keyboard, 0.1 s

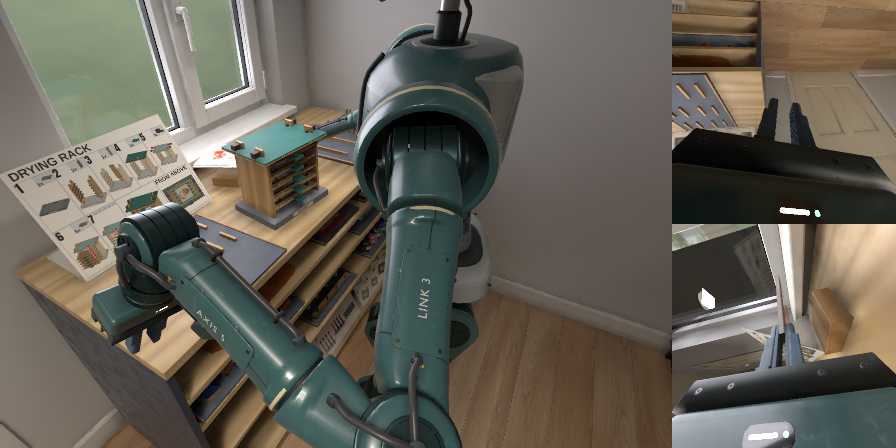R -310 551 1197, -98 7 -18, 7 100 1, 7. L -272 425 313, -42 91 8, -60 -21 -77, 18. Base. Camera 654, -1 60 80, 100 2 0

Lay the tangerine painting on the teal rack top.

R> a3 r21 w2 k1 e1 l1 x7
